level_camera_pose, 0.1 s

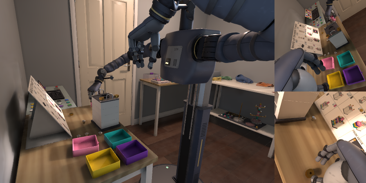R -296 369 1069, 0 100 0, -39 0 -92, 32, tips 15 23 124, 23 70 126, 6 71 126, -10 40 66, -21 39 60. L 27 40 487, 0 100 0, 71 0 -71, 26, tips 15 -26 124, 24 -67 125, 6 -67 125, -10 -40 66, -21 -39 60. Base. Camera 437, 1 26 97, 100 -3 0
R426592517500600500461500408032t500500500i500500500m500500500r500500500l500500500 L507510372500600500571500429026t500500500i500500500m500500500r500500500l500500500 B500500500

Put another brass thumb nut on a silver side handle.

Rm500499500 Lm500499500
